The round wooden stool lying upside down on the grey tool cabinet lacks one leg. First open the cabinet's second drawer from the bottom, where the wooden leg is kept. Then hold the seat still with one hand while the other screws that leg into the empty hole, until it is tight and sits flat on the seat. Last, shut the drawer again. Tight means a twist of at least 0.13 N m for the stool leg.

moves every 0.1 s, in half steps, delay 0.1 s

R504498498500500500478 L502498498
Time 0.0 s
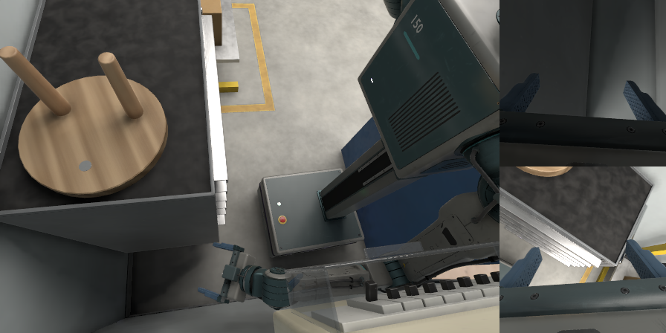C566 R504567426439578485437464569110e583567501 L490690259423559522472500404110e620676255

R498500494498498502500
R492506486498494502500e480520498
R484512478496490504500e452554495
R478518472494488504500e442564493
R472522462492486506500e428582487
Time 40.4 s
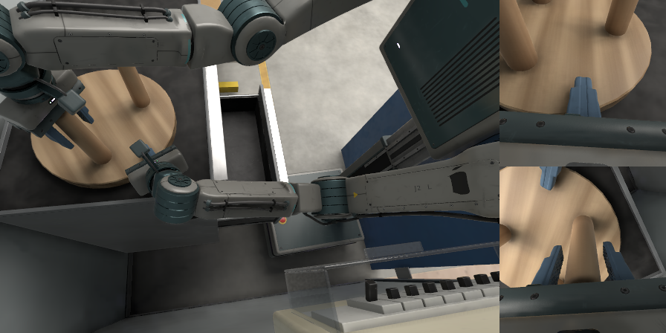C566 R428613317500600500472500404051e508576354 L451638322450552570581500558000e564638295

R502498502500358500500
R502498502500358498500
R502498502500358498500
R502498502500358500500
R502498502500358500500
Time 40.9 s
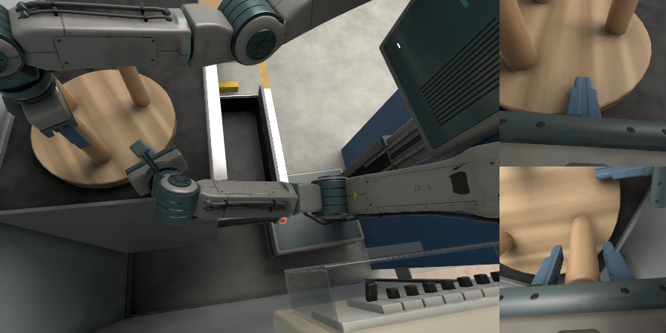C566 R428613317500600500563500422051e508576354 L451638322450552570581500558000e564638295

R504498502500356500500
R504498502500356500500
R502498502500356500500
R502498502500358500500
R502498502500358500500
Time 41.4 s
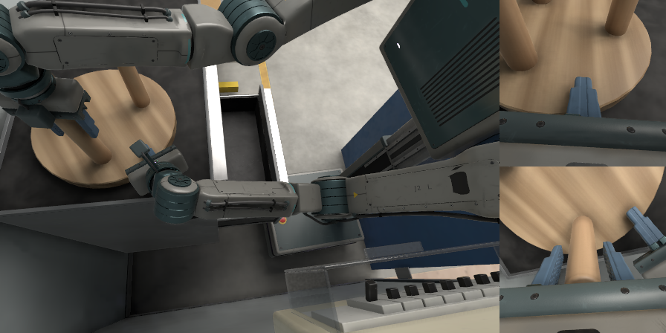C566 R428613317500600500600500508051e509576354 L451638322450552570581500558000e564638295

R502498502500358500500
R502498500500358500500
R502498500500362500500
R502498500500368500500
R502498502500382500500
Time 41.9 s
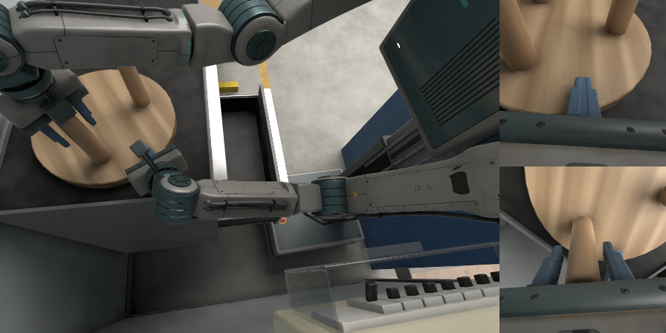C566 R428612317500600500551500586051e508576354 L451638322450552570581500558000e564638295

R502498502500398500500
R502498502500426500460
R502498502500456500460
R502498502500480500460
hold
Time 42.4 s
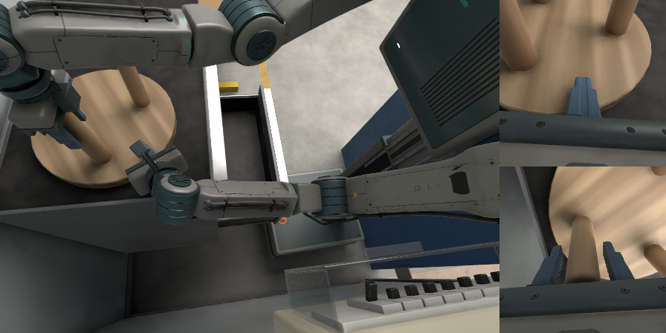C566 R428612317500600500487500599051e509576354 L451638322450552570581500558000e564638295

hold
R502500502500500500465
hold
hold
R502500502500512500500
R502500502500532500500
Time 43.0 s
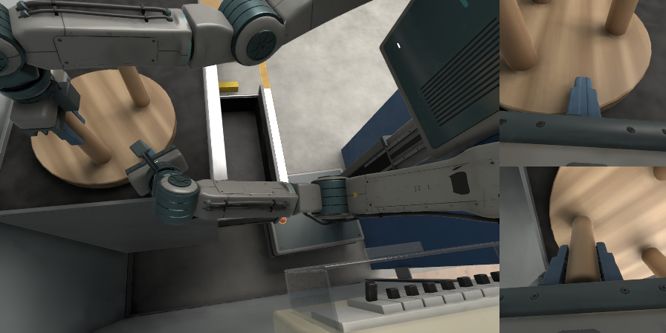C566 R428612317500600500486500599034e508576354 L451638322450552570581500558000e564638295

R502500502500560500500
R502500502500586500500
R502500502500608500500
R502500502500624500500
R502500502500634500500
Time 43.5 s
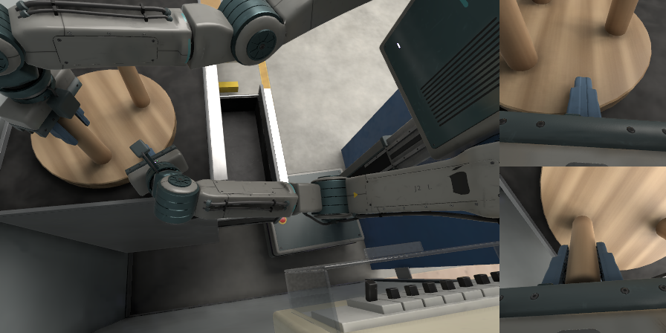C566 R428612317500600500534500594034e508576354 L451638322450552570581500558000e564638295

R502500502500640500500
R502500502500642500500
R502500502500642500500
R502500502500642500500
R502500502500642500500
